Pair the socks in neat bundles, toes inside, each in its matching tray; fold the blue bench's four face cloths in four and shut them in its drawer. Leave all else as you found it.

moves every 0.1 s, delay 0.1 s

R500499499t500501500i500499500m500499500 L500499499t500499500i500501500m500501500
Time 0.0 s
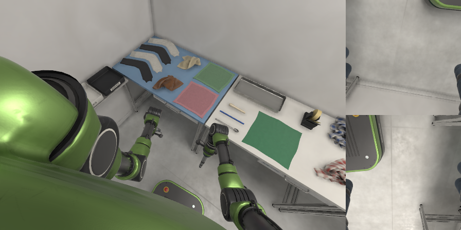C560 R549730315500600500548500588126t500425646i512574647m488574647e554646249 L463737346500600500452500412126t500575645i512426647m488426647e457651282 E529560

R501499499500502500500t500509500i500491500m500491500 L501499499500502500500t500491500i500509500m500509500
R502499498500506500500t500512500i500488500m500488500 L502499499500506500500t500488500i500512500m500512500
R504499497500511500500t500511500i500489500m500489500 L505499499500510500500t500489500i500511500m500511500
R505499495500515500500t500510499i500490499m500490499 L506498499500514500500t500489500i500511500m500511500
R507497494500519500500t500511500i500489500m500489500 L508497498500517500500t500489500i500511500m500511500
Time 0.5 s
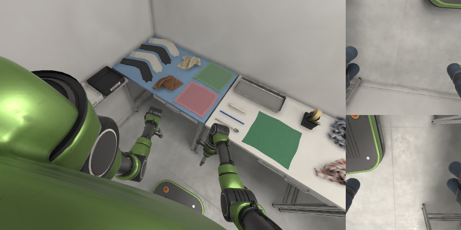C560 R549730315500600500553500585109t500436646i512562647m488562647e554646248 L464737346500600500447500415109t500564646i512437647m488437647e458651282 E529560

R508496493500521500500t500511500i500489500m500489500 L510496498500520500500t500489500i500511500m500511500
R509495492501522500500t500512500i500488500m500488500 L511495497500522500500t500489500i500511500m500511500
R510494492501523500500t500511500i500489500m500489500 L512493497501522500500t500489500i500511500m500511500
R510493491500523500500t500511500i500489500m500489500 L512492497501522500500t500489500i500511500m500511500
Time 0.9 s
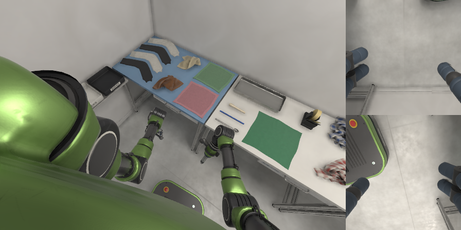C560 R552729314500600500570500571083t500449646i512549647m488549647e555648244 L467736346500600499431500428084t500551646i512450647m488450647e458651280 E529560

R511492492500524500500t500504500i500497500m500497500 L513492497500522500500t500497500i500502500m500502500
R512492491500523500500t500516498i500488499m500488499 L513491498500522500500t500485498i500511499m500511499
R512492491500523500500t500504500i500497500m500497500 L514491497500522500500t500498500i500502500m500502500
R513491490500523500500t500515497i500487498m500487498 L514490497500522500500t500485498i500512499m500512499
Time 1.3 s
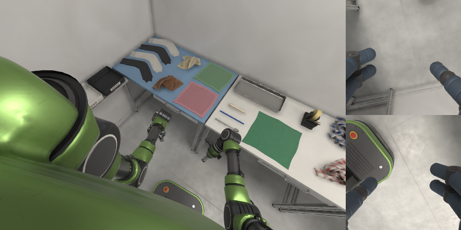C560 R555727311500600500587500550063t500460646i512540647m488540647e556649238 L471734345500600500415500448065t500541646i512459647m488459647e458651277 E529560

R513490490500523500500t500496500i500502500m500502500 L514489497500522500500t500503500i500499500m500499500
R514488490501523500500 L515487497500522500500t500503500i500499500m500499500
R514487489501523500500t500492501 L516485496500522500500
R515484489501524500500 L516482496500522500500
